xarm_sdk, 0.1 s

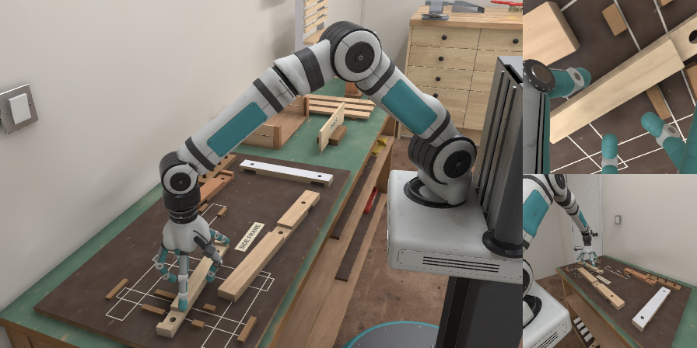R 586 286 64, 0 0 -100, 100 -9 0, 68, tips 0 -42 147, 113 -36 129, 25 34 147, -25 34 147, -113 -36 129. Base. Camera 227 1034 743, 22 -85 -47, -97 -23 -3
arm.set_servo_cartesian([585.9, 285.9, 64.1, -180.0, 0.0, 85.0])
arm.set_gripper_position(365)
arm.move_thumb(0.0, -41.9, 146.8)
arm.move_index(112.6, -36.4, 129.2)
arm.move_middle(24.7, 33.7, 146.7)
arm.move_ring(-24.8, 34.0, 146.7)
arm.move_little(-112.6, -36.4, 129.2)
base.move(0.0, 0.0, 0.0)

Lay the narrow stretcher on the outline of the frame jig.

arm.set_servo_cartesian([586.5, 285.4, 47.9, -180.0, 0.0, 85.0])
arm.set_gripper_position(324)
arm.move_thumb(0.0, -36.9, 146.8)
arm.move_index(112.2, -36.7, 128.8)
arm.move_middle(21.7, 29.8, 146.7)
arm.move_ring(-21.8, 30.0, 146.7)
arm.move_little(-112.2, -36.7, 128.8)
base.move(-0.1, -0.1, 0.0)
